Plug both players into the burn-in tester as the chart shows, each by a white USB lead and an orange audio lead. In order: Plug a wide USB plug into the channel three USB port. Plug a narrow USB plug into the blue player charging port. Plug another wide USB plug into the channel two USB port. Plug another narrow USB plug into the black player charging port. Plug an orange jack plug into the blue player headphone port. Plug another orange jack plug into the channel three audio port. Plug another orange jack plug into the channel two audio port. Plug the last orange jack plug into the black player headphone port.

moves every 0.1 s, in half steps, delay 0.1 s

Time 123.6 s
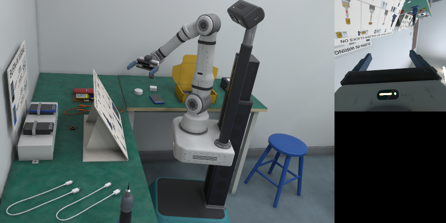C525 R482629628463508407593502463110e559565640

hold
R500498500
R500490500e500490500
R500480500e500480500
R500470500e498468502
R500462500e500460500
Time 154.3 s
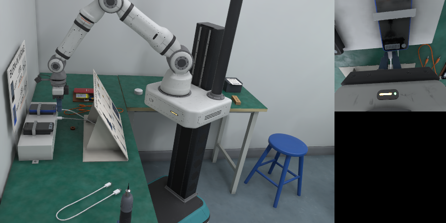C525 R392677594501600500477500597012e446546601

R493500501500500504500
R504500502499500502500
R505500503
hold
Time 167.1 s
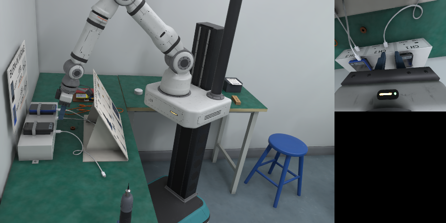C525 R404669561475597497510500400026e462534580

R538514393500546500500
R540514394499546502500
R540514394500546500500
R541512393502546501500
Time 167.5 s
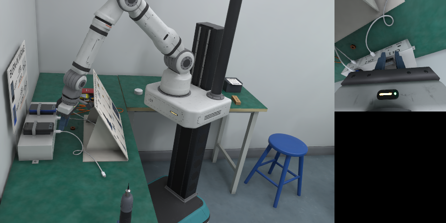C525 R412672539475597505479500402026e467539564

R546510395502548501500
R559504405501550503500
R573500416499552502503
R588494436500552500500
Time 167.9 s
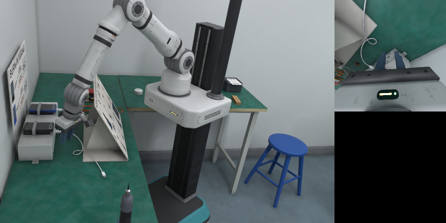C525 R422673519478597514448500415026e474544551

R600488451500550500500
R611482470500548500500
R617482484502546501500
R608498496502540501500
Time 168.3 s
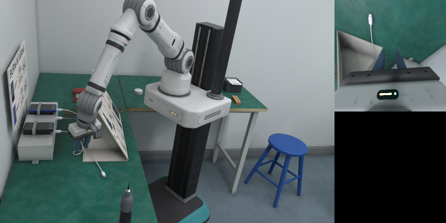C525 R443671510484597520422500437029e485541545

R591522498500534500500
R558548501500522500500
R528562503
R507562504
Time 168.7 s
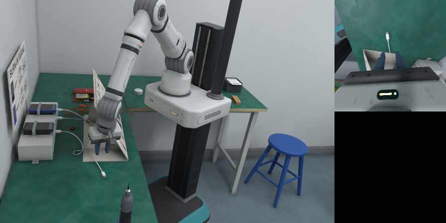C525 R459677510488596523411500455029e489544539

R503554504
R502532501
hold
hold
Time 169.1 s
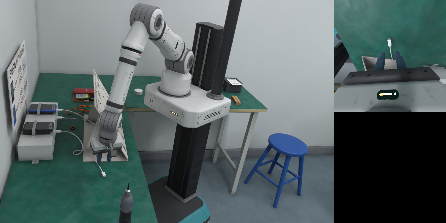C525 R460686510488596523411500455029e488549536

hold
hold
R500512500
R500528500
R502544501500498500500
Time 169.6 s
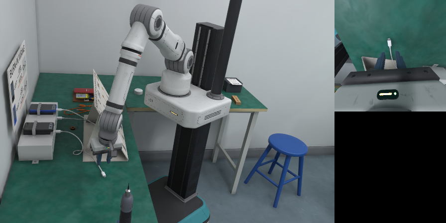C525 R460687510488597523411500454029e487551535

R502552501
R502548501
R500538500
R500526500
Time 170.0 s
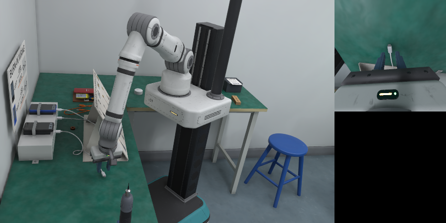C525 R460697510488596523411500454029e486558532

R500516500
hold
R500502500
R500500500500498500471
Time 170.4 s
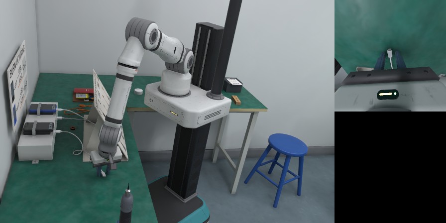C525 R460700510488596523411500454029e485560531

hold
hold
hold
hold
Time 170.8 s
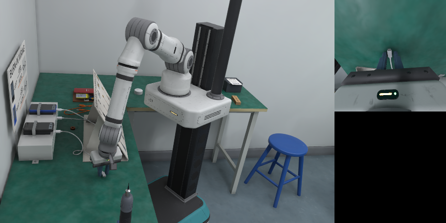C525 R460700510487596523412500453012e485560531

hold
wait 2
R499482502
R495460502
R491432495500502500500
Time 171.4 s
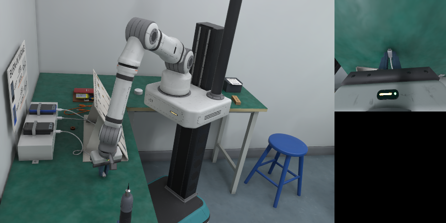C525 R459698510487596523412500453012e486557532

R486416493502506501500
R468412488502518501500
R447422490502532501500
R424450494503550499500
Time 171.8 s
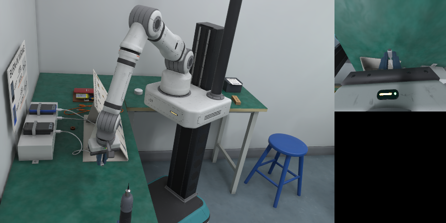C525 R455681508489596524408499460012e485548539

R412476499503562499500
R413494515500568500500
R419494530499570502500
R428492550499570502500
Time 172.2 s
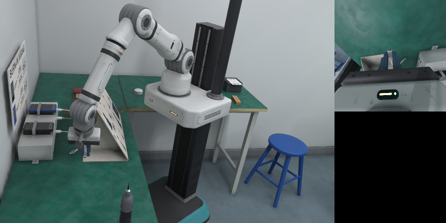C525 R438677510501596527400500502012e474552544

R434488560499570502500
R441488573500570500500
R446484580500568500500
R448482586500568500500
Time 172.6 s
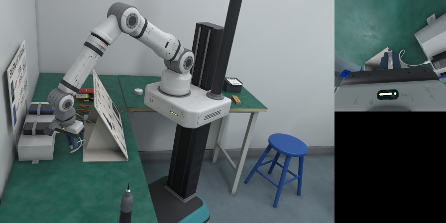C525 R425674522513596523413500549012e463551554

R448482586501570503500
R449482584502570501500
R450484582502568501500
R453498577500564500500
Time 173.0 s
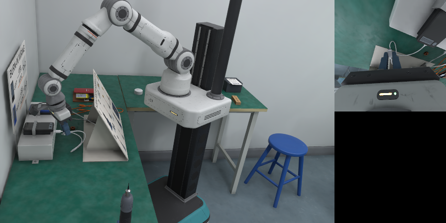C525 R415671539522596514446500584012e455549568

R458514566500556500500
R473532542500536500500
R488538519502516501500
R498528504
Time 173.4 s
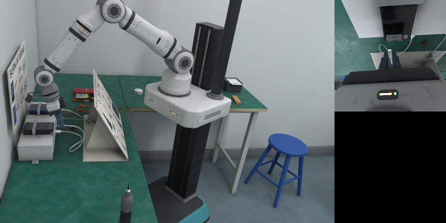C525 R407674551526596506476501597012e449552575

hold
hold
R502500501
hold
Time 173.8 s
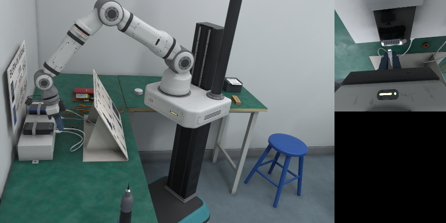C525 R407677551525597506477500597012e449553574

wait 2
R492498498500502500500
R486496497
R484498496
R486498497499500502500
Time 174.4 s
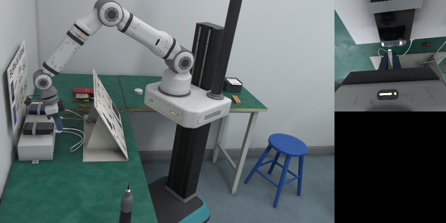C525 R405676551526596506477500597012e448554574

R488500496
R488498498
hold
hold
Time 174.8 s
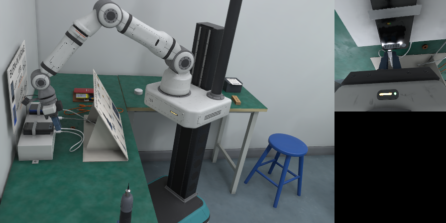C525 R404676550526596506477500597012e447555574

hold
R486500497
R480500496
R475500496499500506500
R475500496
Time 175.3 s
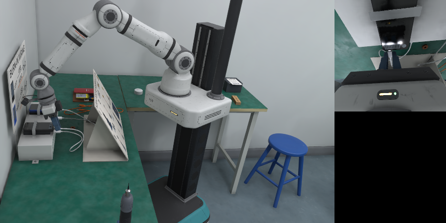C525 R403676550526596506477500597012e447556574

hold
hold
R491500500500500504500
R501498503499500502500
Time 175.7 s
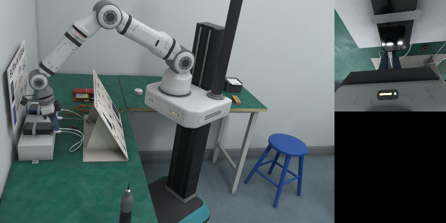C525 R403676550526596506477500597012e447556574

R503498504
hold
hold
R501498503502500501510
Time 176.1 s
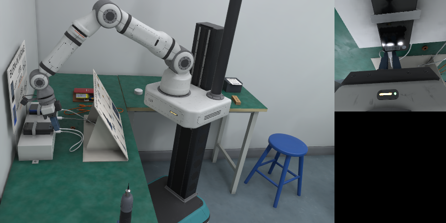C525 R403677550525597505477501597012e447555574

R501496503
R503478504
R505458507500502500500
R507442526500514500500
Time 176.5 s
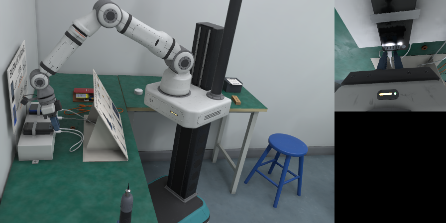C525 R403674550525597506477500597022e449552575

R506442553501530503500
R499462583503548504500
R494488605503560506500
R491504615506566505500
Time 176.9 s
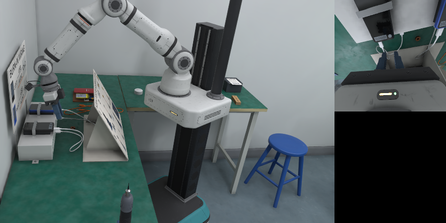C525 R404665562524597501501499600022e451543586

R489504616506568505500
R490504617507568504500
R490504617507568504500
R490506619507568504500
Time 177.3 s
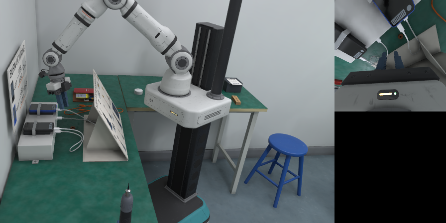C525 R401666586519598494547497588022e450540601

R488506618510566503503
R488504618510566503500
R490504617509566500500
R492504618509568500500
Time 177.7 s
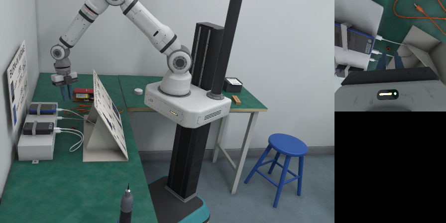C525 R399667610513599491582494557025e450539615

R494506619509568500500
R504506613510570498500
R518504607509572496500
R541502594509574496500
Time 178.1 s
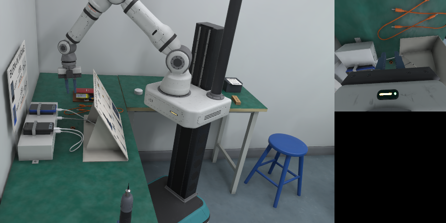C525 R399668633510599491599491512025e451540628

R562500580507574495500
R585498563507572495500
R600498550505570494500
R612498536505566494500
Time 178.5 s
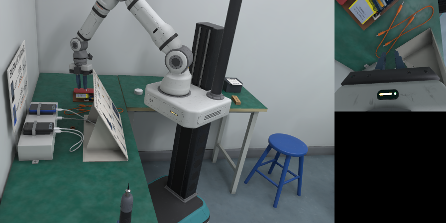C525 R412668649508599490592489461025e459535637

R614500528504562493500
R602514522504556493500
R584534517504546493500
R551556511503528495500
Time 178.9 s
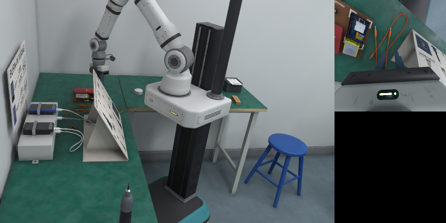C525 R433670654508599489567487427025e466531643

R522568505501512498500
R506566501
R501554498
R500532500
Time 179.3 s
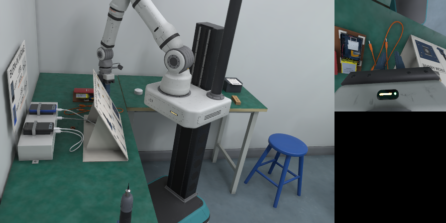C525 R438683656508599489560486421025e459539648

R500512500
hold
hold
hold
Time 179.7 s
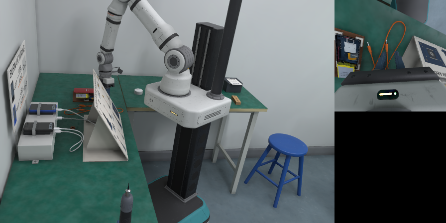C525 R438686655508599489560486421025e458540649

R488516496500504500497
R479534493500510500494
R473552491500512500500
R475554491500512500500
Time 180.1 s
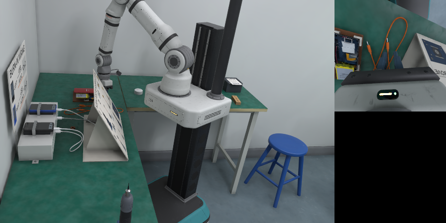C525 R435692654508599488556486418019e454546649

R485548494500508500500
R496536500
R509520505
R515508510
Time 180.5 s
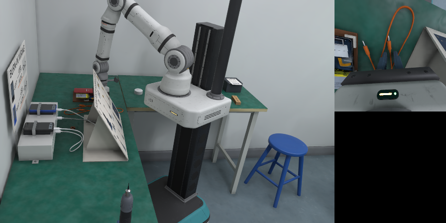C525 R433699654507599488553486417018e450552650

R520504513
R522506514
R523506512
R524506510499500497482
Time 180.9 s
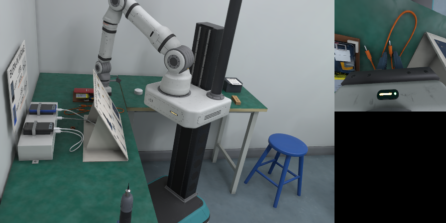C525 R436699656506599488554487417018e452552653

R519506508
R514506503499502497500
hold
hold
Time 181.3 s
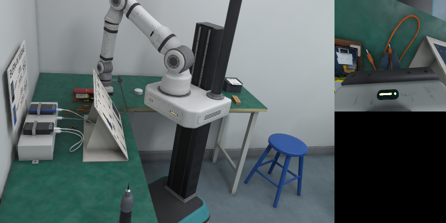C525 R437699657506599489554487417009e452552654

hold
R506486497
R504462493
R496432491
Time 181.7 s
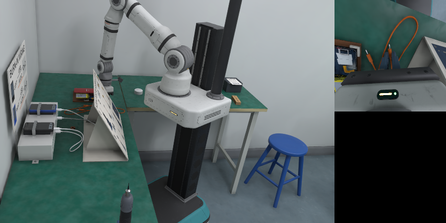C525 R438696657507599488553486416009e454549653

R490410488500498500500
R486398488500492500500
R481398488500484500500
R472412490500464500500
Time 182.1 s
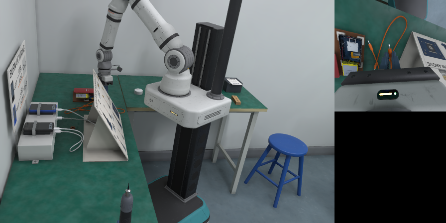C525 R436677654508599489557486419009e462534645

R463430492501444503500
R462458496501432503500
R463480497501430503500
R462494498501428503500
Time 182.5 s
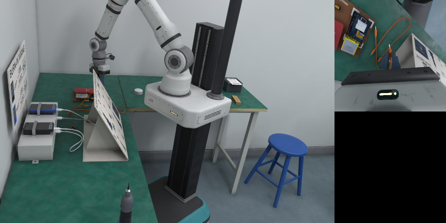C525 R428667653510599494586488450009e465529639

R462496500500428504500
R462494500500426504500
R462494500497428505500
R462496498498428504500
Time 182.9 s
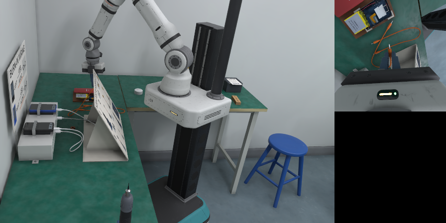C525 R421666653509600499600491499009e462531636

R462496496498428504500
R463494485498426504500
R462494473497426505500
R464496461497426505500
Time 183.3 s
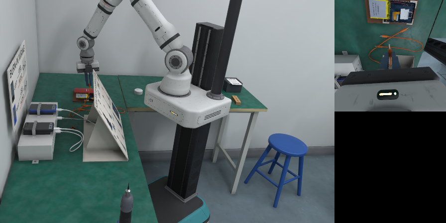C525 R413665650507600502588493548009e460532633

R464496447496428503500
R466498432496428503500
R468500420496428503500
R471504405496428503500
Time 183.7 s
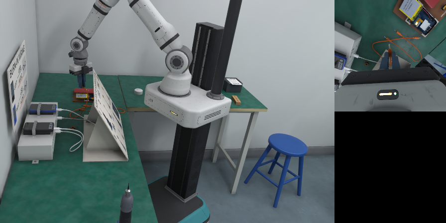C525 R406665637503600503554495584009e458532625

R471506397495428502500
R470510389495426502500
R471512392495428502500
R473524400495434502500
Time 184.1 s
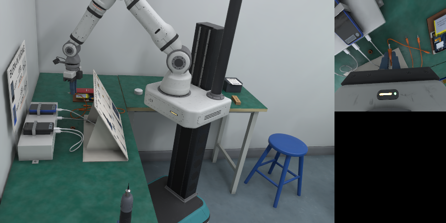C525 R400666616501600502506498600009e454534613

R478538414495442502500
R486550445497462501500
R493546474499482502500
R500530496
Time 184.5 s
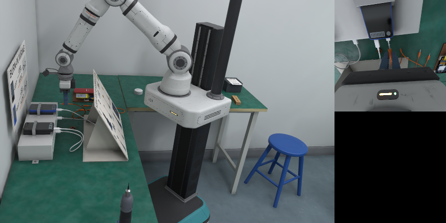C525 R397675603500600501477499597009e449541606

hold
hold
R500498500
hold
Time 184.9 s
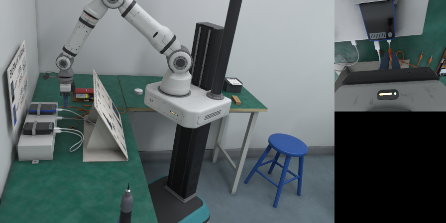C525 R397676603500600500477499597009e448542606

hold
R489500499
R481500497
R479500498
R484500496
R486500497
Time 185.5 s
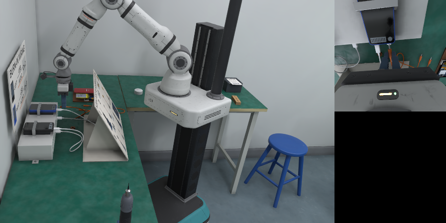C525 R394676603500600501477499597009e447543606

R484500496
R487502500
hold
hold
